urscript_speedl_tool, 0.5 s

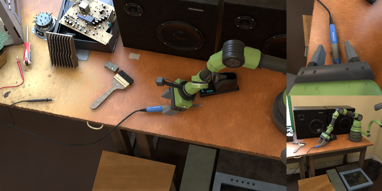R -55 1471 748, -63 78 -3, -6 -1 100, 56. Camera 1516, -9 88 47, 100 10 0

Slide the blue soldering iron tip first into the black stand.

speedl(in_tool([-0.009, 0.000, 0.012, 0.00, 0.00, 0.00]), a=5)
rq_move(131)
